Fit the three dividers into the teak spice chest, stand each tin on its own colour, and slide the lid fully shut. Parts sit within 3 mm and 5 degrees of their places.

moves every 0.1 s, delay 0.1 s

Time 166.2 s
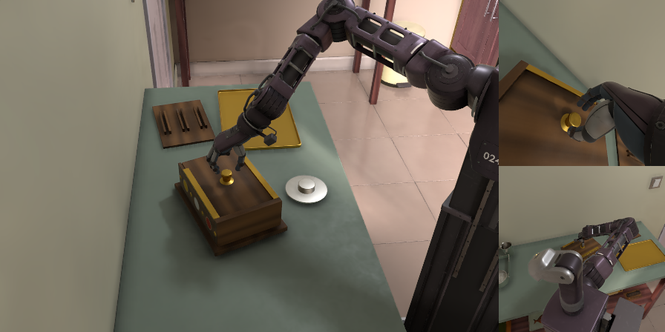C539 R486692489498600503401498487038t513515604i520565605m505565605r492533555l483532548e551616533

R501467499l500500501
R501475499
R500484499
R500491499
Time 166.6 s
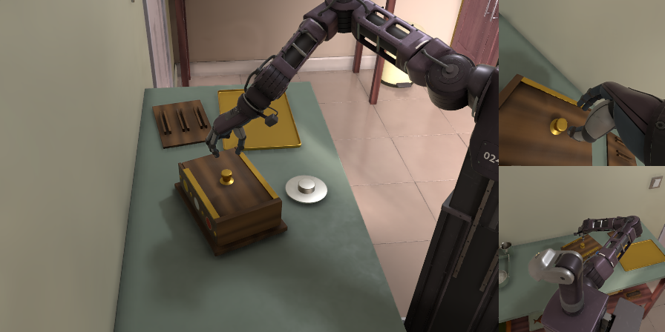C539 R486680489497600503401498487038t513515604i520565605m505565605r492533555l482532549e555611536

hold
R501498499
hold
hold
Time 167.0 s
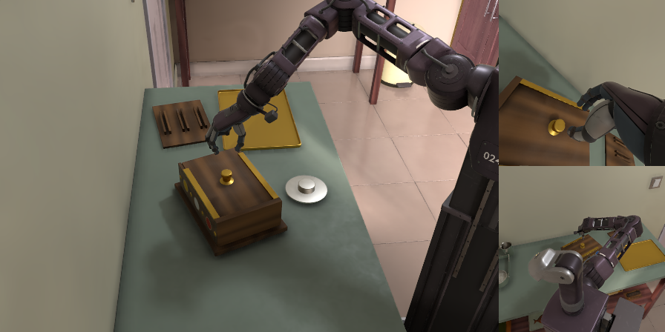C539 R486679490498600503401498487038t513515604i520565605m505565605r492533555l482532549e555611536

hold
hold
R500500499
hold
